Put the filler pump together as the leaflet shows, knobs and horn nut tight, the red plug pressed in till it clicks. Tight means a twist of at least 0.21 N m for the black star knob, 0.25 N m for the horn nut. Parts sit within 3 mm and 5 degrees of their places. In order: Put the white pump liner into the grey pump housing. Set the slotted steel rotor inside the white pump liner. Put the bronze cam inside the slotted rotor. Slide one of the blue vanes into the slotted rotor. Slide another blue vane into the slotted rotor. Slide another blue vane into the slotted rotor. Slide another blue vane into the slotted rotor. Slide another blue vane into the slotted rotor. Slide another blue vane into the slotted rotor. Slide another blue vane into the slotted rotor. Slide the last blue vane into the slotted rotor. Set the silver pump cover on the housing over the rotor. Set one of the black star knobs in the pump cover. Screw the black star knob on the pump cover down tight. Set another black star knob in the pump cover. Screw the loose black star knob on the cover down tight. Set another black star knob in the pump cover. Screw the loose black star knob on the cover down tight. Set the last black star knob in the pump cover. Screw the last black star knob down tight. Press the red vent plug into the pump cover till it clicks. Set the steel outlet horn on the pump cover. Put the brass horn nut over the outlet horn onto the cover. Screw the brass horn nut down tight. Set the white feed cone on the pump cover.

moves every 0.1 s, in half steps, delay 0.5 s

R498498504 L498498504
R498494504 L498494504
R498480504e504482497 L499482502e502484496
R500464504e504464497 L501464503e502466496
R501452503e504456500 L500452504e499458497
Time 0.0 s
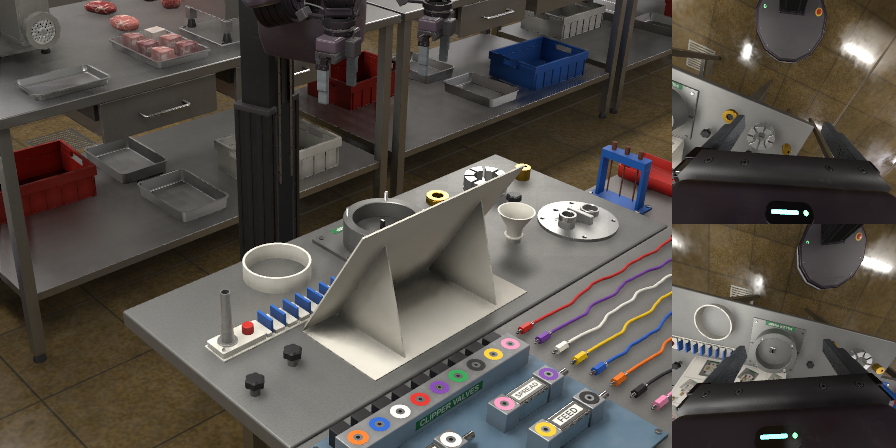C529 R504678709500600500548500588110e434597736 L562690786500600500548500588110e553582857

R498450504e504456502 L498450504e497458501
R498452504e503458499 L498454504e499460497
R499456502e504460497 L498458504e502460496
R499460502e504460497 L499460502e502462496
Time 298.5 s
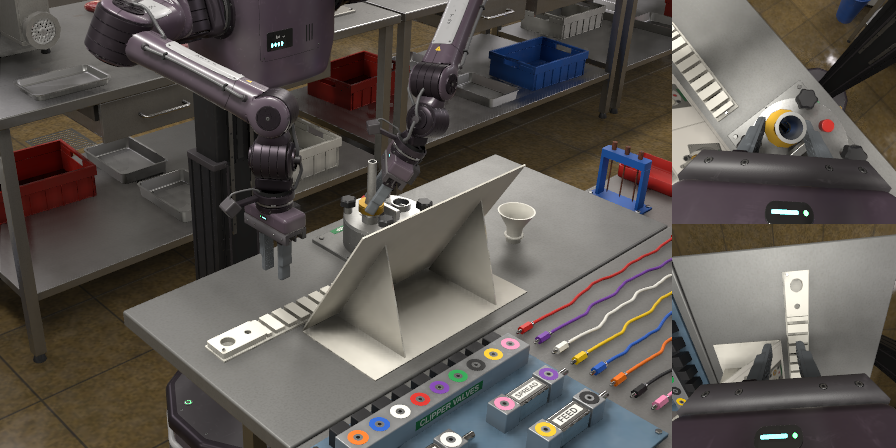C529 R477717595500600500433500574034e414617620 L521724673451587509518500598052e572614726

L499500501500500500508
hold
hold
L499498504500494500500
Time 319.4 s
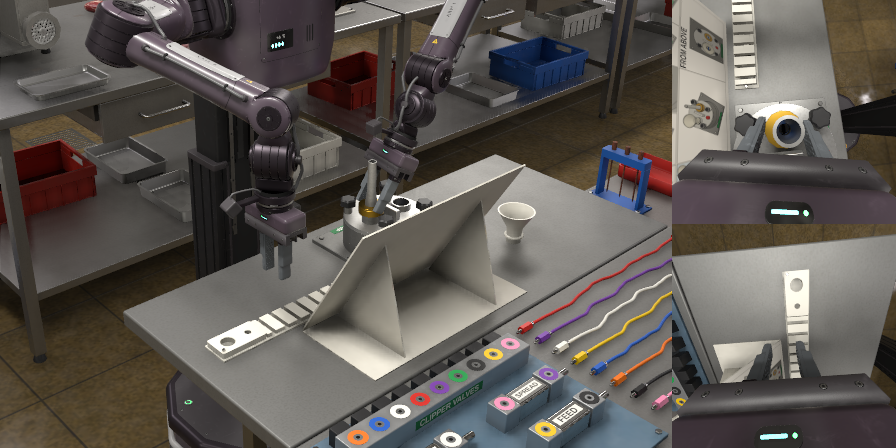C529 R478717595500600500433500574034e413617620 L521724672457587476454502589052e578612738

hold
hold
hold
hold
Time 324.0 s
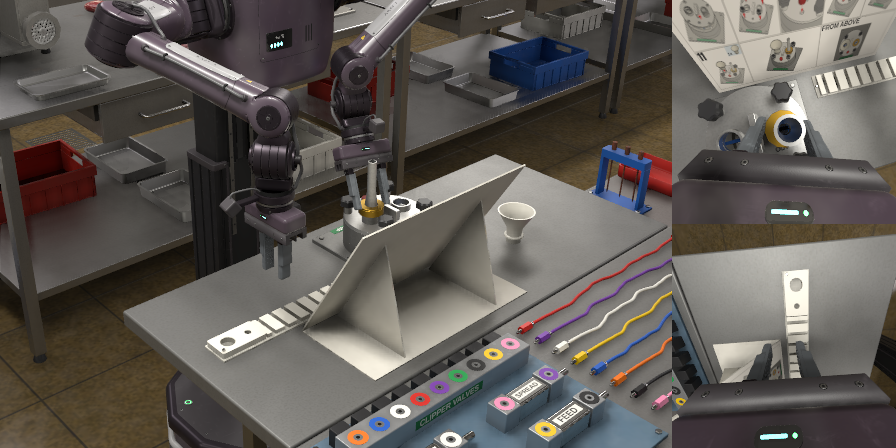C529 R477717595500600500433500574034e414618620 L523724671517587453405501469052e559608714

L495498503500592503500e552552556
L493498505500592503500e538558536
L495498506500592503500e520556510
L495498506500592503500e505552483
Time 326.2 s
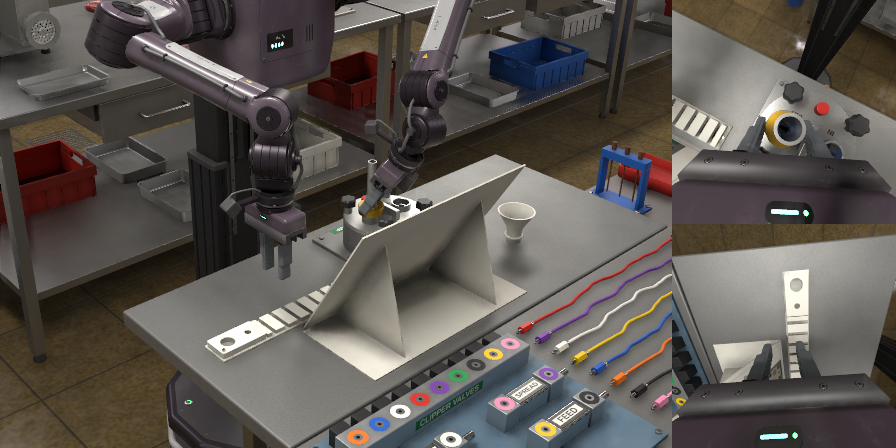C529 R478717595500600500433500574034e413618620 L521724673455587521543501590054e566613719

L500498503
hold
hold
L503478503500498500500
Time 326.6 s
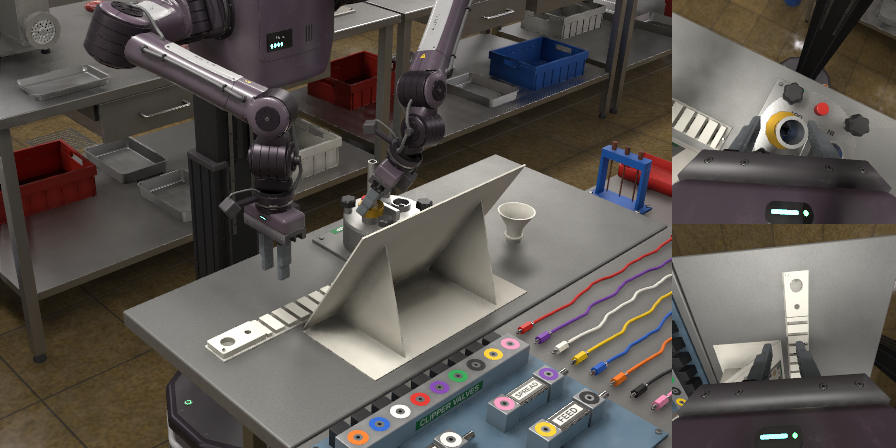C529 R477717595500600500433500574034e413618620 L520724673455587522545500590066e566613718

L512460505499496499532
L533468508497486495500
L556486512495472490500
L587496516495460485500
L612500519494450479500
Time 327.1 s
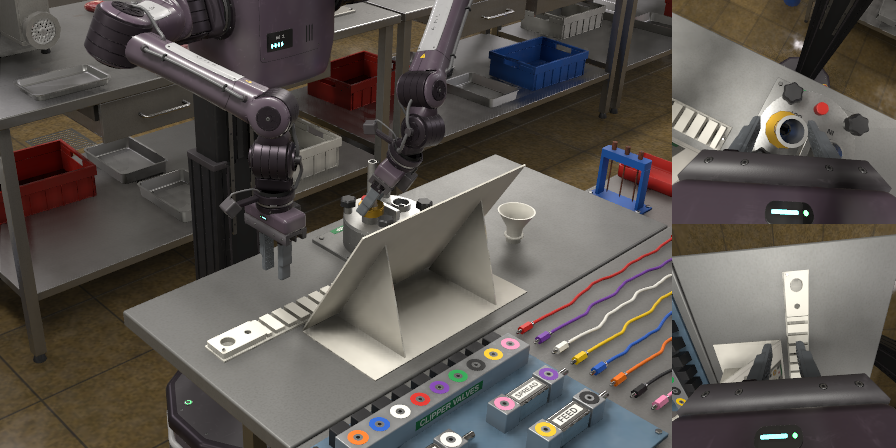C529 R477717595500600500433500574034e413618620 L520724673456587522545500589066e565613718

L624500519497444476500e544510580
L627500522500440476500e543528578
L629502523503440476500e535536569
L630502525506442476500e526538555
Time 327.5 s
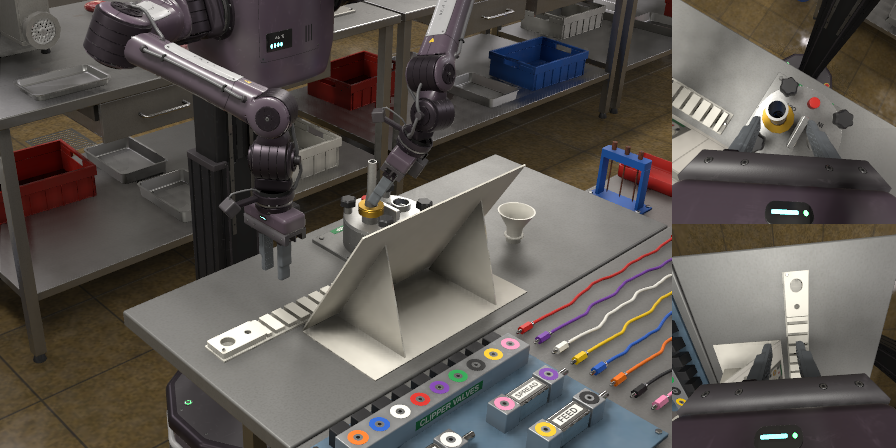C529 R477717595500600500433500574034e413618620 L528718674457589515534500594066e570608726

L630500525508442475500e516530539
L626502526510442477500e510526519
L613508526512448481500e504524498
L598516522510456485500e500520484
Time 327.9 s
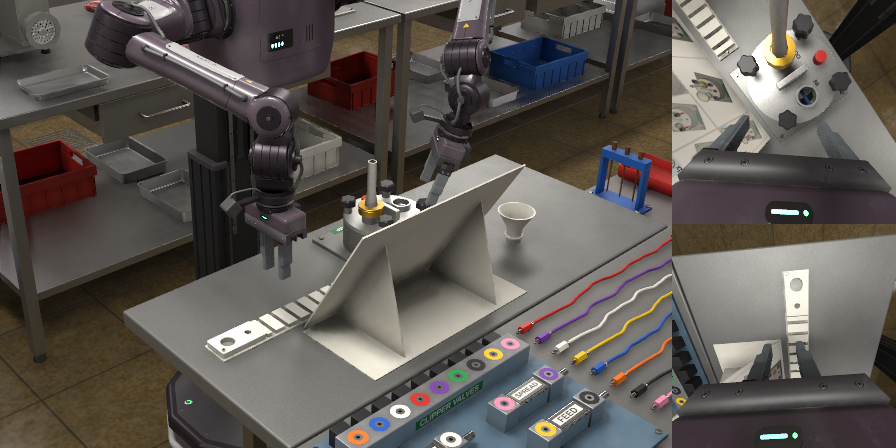C529 R478717595500600500433500574034e413617620 L554718678470595498492500600098e580609744

L567528514508468488500
L539536510505482491500
L516530506503492497500
L503520503
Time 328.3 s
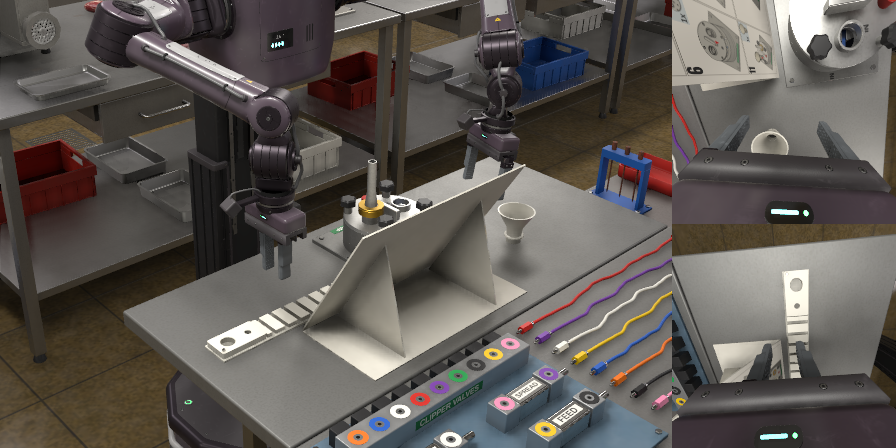C529 R478717595500600500433500574034e413617620 L583719683490599494449500586098e584616755

hold
L497502503
hold
hold
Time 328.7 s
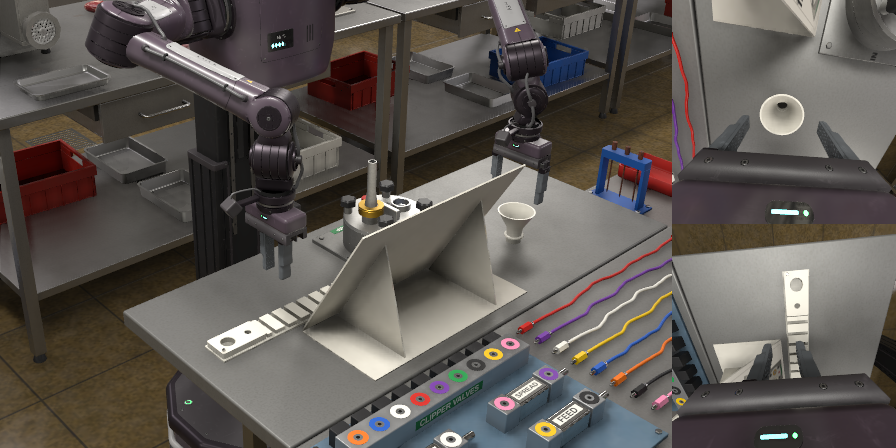C529 R478717595500600500433500574034e413618620 L600725687500600500429500570098e584621752

hold
hold
L497498500
hold
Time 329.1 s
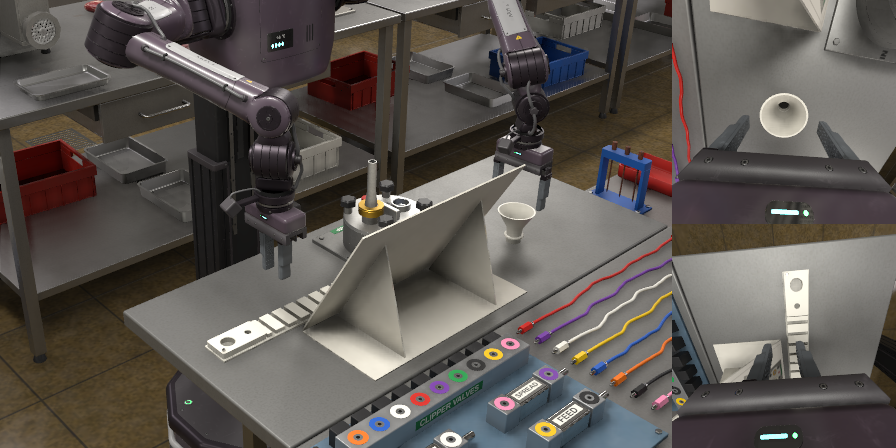C529 R478717595500600500433500574034e413618620 L600728687500600500428500569098e584622751

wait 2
L499516501
L499534501
L499540501
L499536501499500499500
L499520501
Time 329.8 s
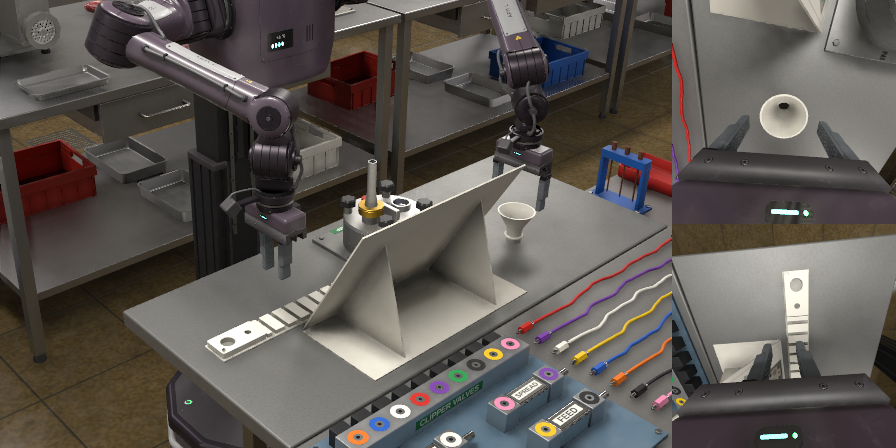C529 R478717595500600500433500574034e413618620 L600728686500600500428500569098e584622751

hold
hold
L499498501500500500495
hold
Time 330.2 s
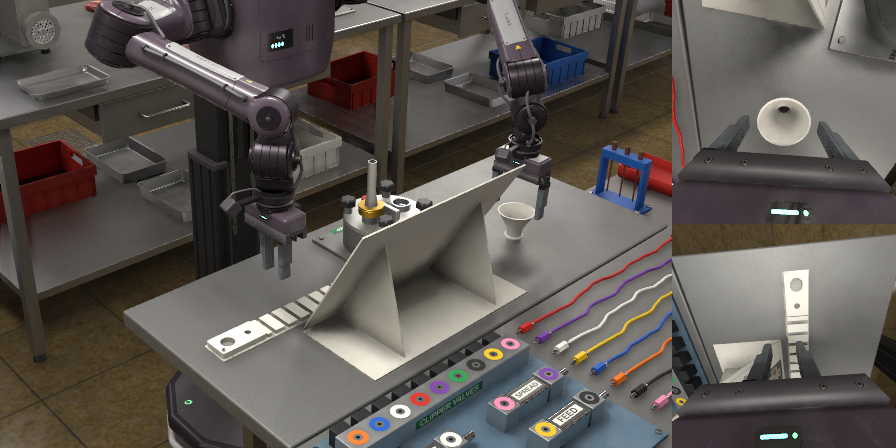C529 R478717595500600500433500574034e413618620 L600735686500600500428500569098e584627749

hold
hold
hold
hold
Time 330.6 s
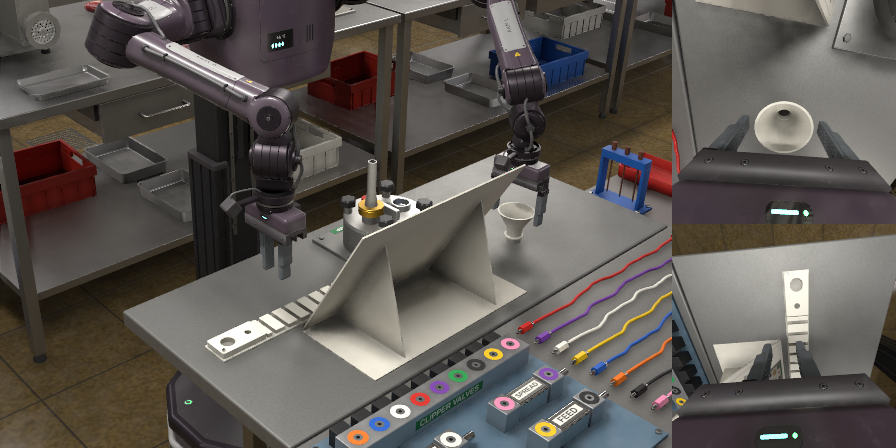C529 R478717595500600500433500574034e413618620 L600737686500600499428500569098e584627748

hold
L500498503500500500495
L500498503500500500495
L497498503500500500495
L497500503500500500495
